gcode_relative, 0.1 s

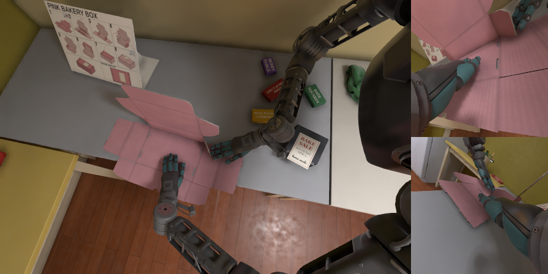R 346 125 763, 19 10 -98, 87 44 22, 28, tips 55 104 74, 27 143 97, 4 151 105, -18 145 98. L 549 297 756, 7 -12 -99, -43 89 -14, 29, tips 55 -104 74, 26 -143 96, 4 -153 102, -18 -145 97. Base. Camera 349 318 1545, 17 -28 -95, -95 -29 -9

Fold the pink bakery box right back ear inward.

T1 G91 G1 X8.7 Y13.7 Z0.5 A0.0 B0.0 C-3.5 S29.4
T2 G91 G1 X0.0 Y0.0 Z0.0 A0.0 B0.0 C0.0 S14.7
